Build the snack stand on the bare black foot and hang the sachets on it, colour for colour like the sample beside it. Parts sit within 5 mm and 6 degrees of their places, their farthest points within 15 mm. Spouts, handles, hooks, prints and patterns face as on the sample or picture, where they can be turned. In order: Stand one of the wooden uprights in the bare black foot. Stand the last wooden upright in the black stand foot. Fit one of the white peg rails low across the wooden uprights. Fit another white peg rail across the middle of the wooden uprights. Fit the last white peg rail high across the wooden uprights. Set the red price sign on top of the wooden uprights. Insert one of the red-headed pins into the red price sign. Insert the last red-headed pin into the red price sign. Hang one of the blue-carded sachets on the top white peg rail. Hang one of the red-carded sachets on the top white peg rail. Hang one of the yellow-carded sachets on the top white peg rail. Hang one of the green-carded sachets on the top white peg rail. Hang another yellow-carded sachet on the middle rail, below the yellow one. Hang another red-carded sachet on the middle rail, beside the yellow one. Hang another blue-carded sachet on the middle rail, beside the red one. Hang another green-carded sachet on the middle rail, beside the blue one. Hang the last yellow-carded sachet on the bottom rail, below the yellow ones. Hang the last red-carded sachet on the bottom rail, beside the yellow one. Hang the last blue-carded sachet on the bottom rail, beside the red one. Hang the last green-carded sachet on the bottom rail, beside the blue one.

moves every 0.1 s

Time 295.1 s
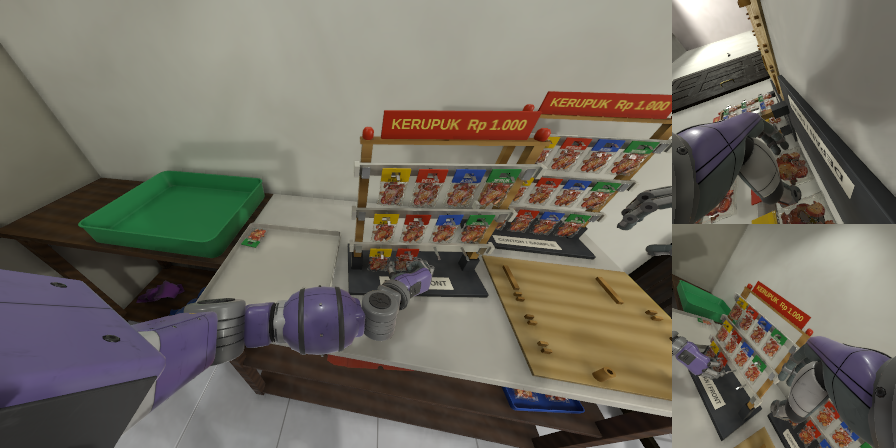C540 R616559315480591537455458579030t515524624i521569625m503569625r488570621e616551215 L548622351500530596400501500056t515489624i524417626m506418625r490460565e450596295 E529540

L499498478500501501500e496502496
L496496466500503503500r500500501e490502496
L491495461501507507500e484500498
L483497470502514515500e474487512
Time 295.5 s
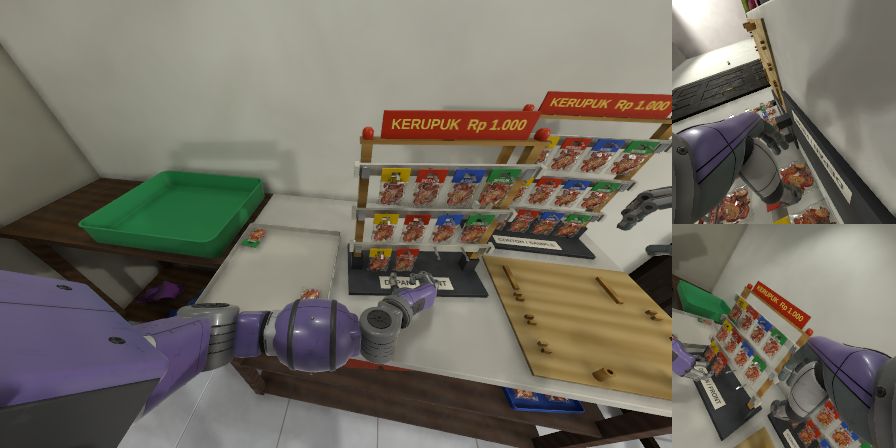C540 R616560315479591537455458579030t515524624i521569625m503569625r488570621e616551215 L546621339504529596400496505056t515489624i524417626m506418625r490460566e446597293 E529540

L477497486502520522500
L473497496503523525500
L473497497503523526500
L473497497502523527500
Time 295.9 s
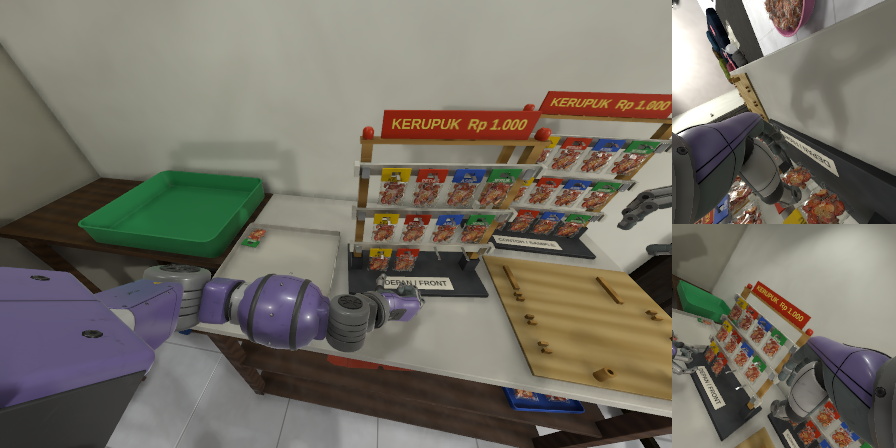C540 R616559315479591537455458579030t515524624i521569625m503569625r488570621e616551215 L537619333523530592414463534056t515489624i524417626m506418625r490460566e433583304 E529540

L474496498502524526500
L474496498502524526500
L474496498502523526500
L474496498502523527500
